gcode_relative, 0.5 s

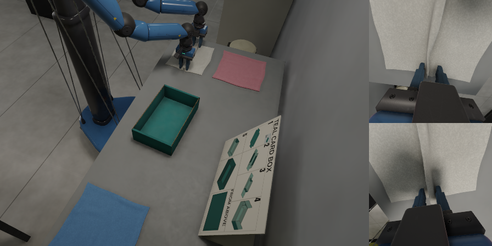R 419 134 16, 0 1 -100, 100 0 0, 28. L 422 359 16, 1 0 -100, -100 2 -1, 30. Base. Camera 722 -900 934, -15 58 -80, 94 33 6

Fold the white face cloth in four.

T1 G91 G1 X-0.8 Y0.2 Z0.0 A0.0 B-0.3 C0.0 S17.6
T2 G91 G1 X-0.5 Y0.2 Z0.1 A0.3 B0.3 C0.0 S20.2
